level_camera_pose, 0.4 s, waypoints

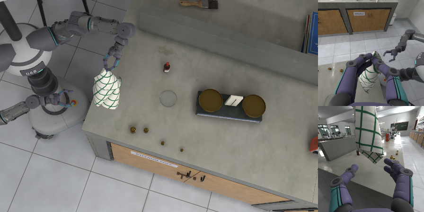R -264 1607 536, 99 0 15, 15 0 -99, 44, tips 0 -28 96, 8 27 97, -8 27 97. L -89 1347 575, -42 59 -69, -85 0 52, 0, tips 0 6 96, 8 -3 97, -8 -2 97. Camera 2622, 8 95 30, 100 -9 0
R434902384599500515515500401044t500500500i500500500m500500500 L478837394458559431415500552000t500500500i500500500m500500500

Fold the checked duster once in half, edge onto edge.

Lt500492497i500506497m500506497
